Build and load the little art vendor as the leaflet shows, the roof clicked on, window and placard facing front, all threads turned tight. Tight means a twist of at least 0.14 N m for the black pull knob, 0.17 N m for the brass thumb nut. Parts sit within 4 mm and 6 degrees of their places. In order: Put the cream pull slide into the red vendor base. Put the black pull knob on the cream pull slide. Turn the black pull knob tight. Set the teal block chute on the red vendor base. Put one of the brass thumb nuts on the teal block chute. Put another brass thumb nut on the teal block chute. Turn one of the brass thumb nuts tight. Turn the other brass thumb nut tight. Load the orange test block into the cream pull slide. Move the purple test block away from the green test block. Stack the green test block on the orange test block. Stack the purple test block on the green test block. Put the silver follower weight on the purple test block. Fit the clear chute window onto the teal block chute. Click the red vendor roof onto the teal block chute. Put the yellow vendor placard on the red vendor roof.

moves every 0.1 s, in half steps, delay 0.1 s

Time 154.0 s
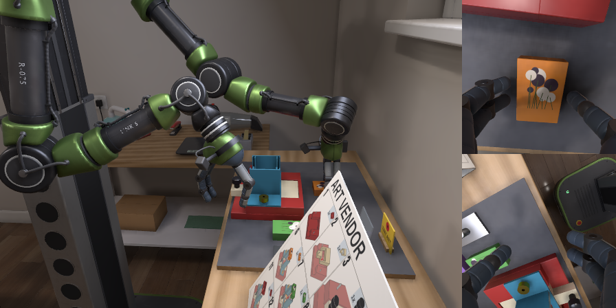C523 R493598412500600500412500547067t500458645i512541647m488541647e396567404 L566620462500600500513500599067t500542645i512459647m488458647e490544486

Lt500495500i500505500m500510500
Lt500495500i500505500m500505500
Lt500495500i500505500m500505500
Lt500495500i500505500m500504500
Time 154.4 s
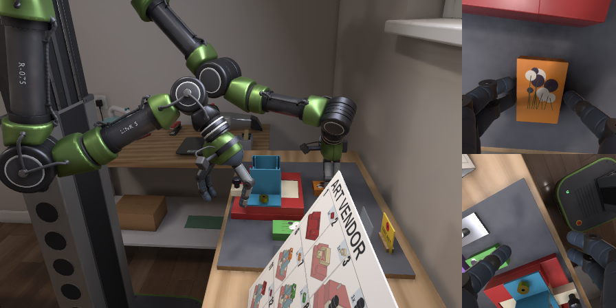C523 R493598412500600500412500547067t500458645i512541647m488541647e396567404 L566620462500600500513500599057t500538645i512463647m488465647e490544486

Lt500499500i500501500m500501500
Lt500495499i500503499m500504499
Lt500489498i500508499m500509499
Lt500482496i500513497m500514497
hold
Lt500483496i500514497m500515497
